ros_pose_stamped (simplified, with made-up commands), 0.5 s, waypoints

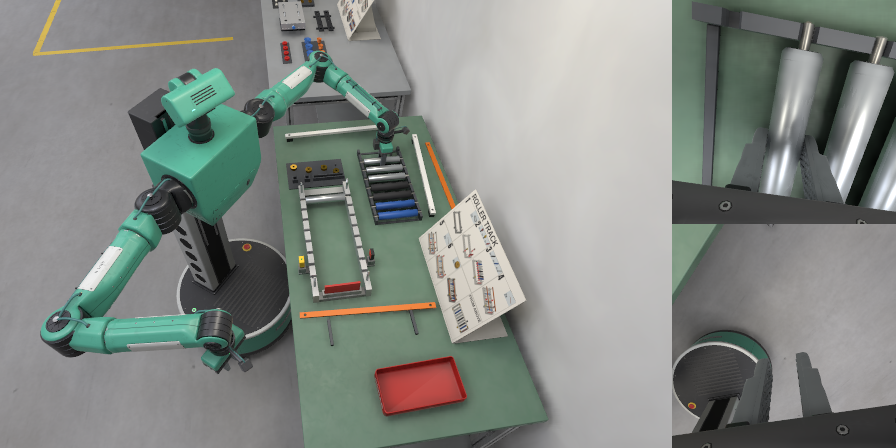R 489 -478 192, 0 0 -100, -2 -100 0, 22. L 446 585 25, 0 0 -100, 62 -79 0, 29. Base. Camera 908 -717 1350, -28 54 -80, 87 49 3
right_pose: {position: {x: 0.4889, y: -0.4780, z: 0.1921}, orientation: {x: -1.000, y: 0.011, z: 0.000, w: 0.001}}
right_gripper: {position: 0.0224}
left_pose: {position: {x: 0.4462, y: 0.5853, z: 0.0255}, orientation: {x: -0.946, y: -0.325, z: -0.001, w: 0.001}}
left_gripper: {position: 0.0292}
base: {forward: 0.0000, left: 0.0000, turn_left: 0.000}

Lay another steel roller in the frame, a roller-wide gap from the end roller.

right_pose: {position: {x: 0.4888, y: -0.4777, z: 0.1924}, orientation: {x: -1.000, y: 0.011, z: 0.001, w: 0.002}}
left_pose: {position: {x: 0.4450, y: 0.5720, z: 0.0982}, orientation: {x: -0.946, y: -0.325, z: -0.001, w: 0.001}}
left_gripper: {position: 0.0002}
base: {forward: 0.0000, left: 0.0000, turn_left: -0.001}
